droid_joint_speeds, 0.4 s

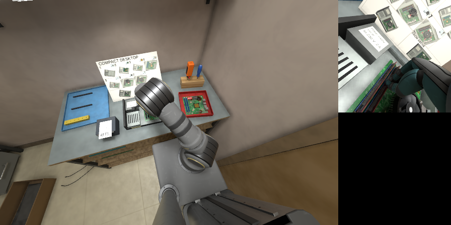R joints -45 39 -21 112 -16 7 48, 475 176 53, -14 1 -99, 99 -3 -14, 0, tips 11 35 102, 20 36 103, 3 39 104. Torso joints 589. Base. Camera 1 141 745, 49 -14 -86, -28 -96 0

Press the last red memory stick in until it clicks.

[-0.07, -0.48, -0.04, 0.15, -0.05, 0.32, -0.08, 1.00, -0.007, -0.057, 0.020, 0.003, 0.044, 0.014, -0.004, 0.035, 0.008, 0.001, 0.000, 0.000, 0.000]
